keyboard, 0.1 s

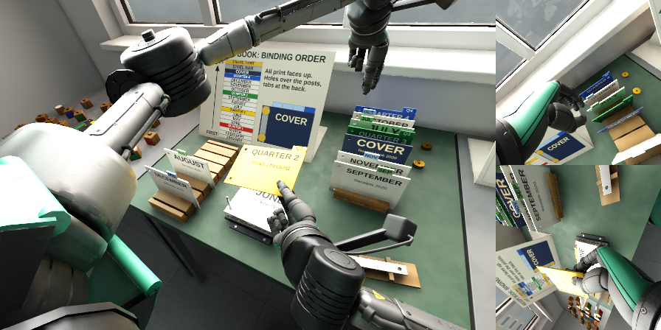R 27 337 273, -29 -4 95, 22 97 11, 0, tips 15 40 124, 23 52 126, 7 53 125, -10 42 56, -22 42 51. L 245 264 497, 0 100 -9, -51 -8 -86, 14, tips 15 -32 124, 23 -61 125, 6 -61 125, -10 -41 65, -21 -39 59. Base. Head 38 36. Camera 1240, -8 70 71, 99 12 0

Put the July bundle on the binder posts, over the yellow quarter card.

R> a5 f9 s2 k3 j3 L> d11 f16 w5 i2 j1
